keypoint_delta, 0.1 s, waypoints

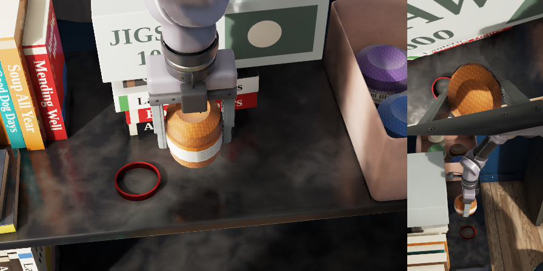R -30 678 673, -1 99 12, 100 -1 9, 79. Camera 1309, -2 71 70, 100 2 0

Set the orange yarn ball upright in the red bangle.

R453501493503500500494502499
